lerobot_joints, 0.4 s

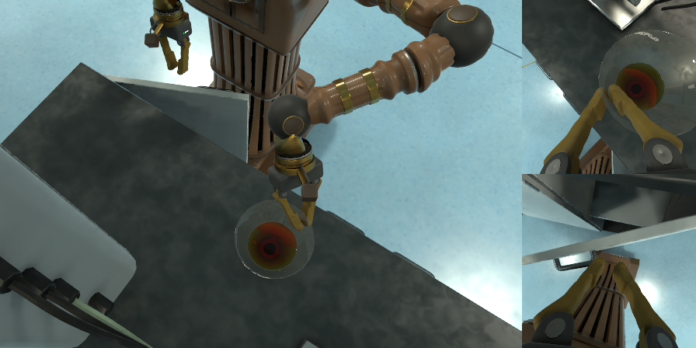R joints 116 21 63 136 -107 -56 -57, 328 -28 383, 27 21 -94, -3 -97 -22, 16. L joints 133 55 45 106 71 78 -70, 529 424 494, 41 46 -79, 85 -51 14, 2. Torso joints 270. Camera 769 454 1271, -33 -17 -93, -54 84 4
{"right_j1.pos": 116.3, "right_j2.pos": 21.0, "right_j3.pos": 62.6, "right_j4.pos": 135.9, "right_j5.pos": -107.4, "right_j6.pos": -56.4, "right_j7.pos": -57.1, "right_grip.pos": 16, "left_j1.pos": 133.5, "left_j2.pos": 55.0, "left_j3.pos": 44.6, "left_j4.pos": 106.2, "left_j5.pos": 71.3, "left_j6.pos": 77.8, "left_j7.pos": -70.0, "left_grip.pos": 2, "t1.pos": 270.3}

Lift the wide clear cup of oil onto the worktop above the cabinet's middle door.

{"right_j1.pos": 116.3, "right_j2.pos": 21.0, "right_j3.pos": 62.6, "right_j4.pos": 135.9, "right_j5.pos": -107.4, "right_j6.pos": -56.4, "right_j7.pos": -57.1, "right_grip.pos": 16, "left_j1.pos": 133.4, "left_j2.pos": 55.1, "left_j3.pos": 44.5, "left_j4.pos": 106.2, "left_j5.pos": 71.2, "left_j6.pos": 77.6, "left_j7.pos": -70.1, "left_grip.pos": 22, "t1.pos": 270.3}
